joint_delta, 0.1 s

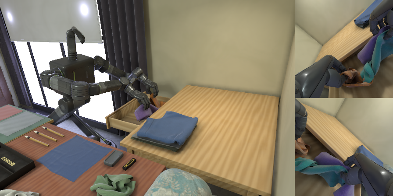R joints 96 8 -97 86 -142 67 -99, 603 84 800, 20 4 -98, 96 20 20, 8, tips 17 45 122, 21 68 125, 4 68 125, -13 62 121, -27 66 109. L joints 41 45 -25 115 29 -78 37, 562 276 800, 19 0 -98, -98 -2 -19, 0, tips 15 -41 123, 20 -55 125, 3 -56 125, -13 -49 121, -27 -52 109. Torso joints 172. Base. Camera 1313 -963 1413, -50 77 -40, 85 52 -7

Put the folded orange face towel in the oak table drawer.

R490522492525495498506492t504534478i499477492m501489496r500496499l500500500 L486486487511477490519500t507461476i499524488m501513493r500500500l500500500 B500500500
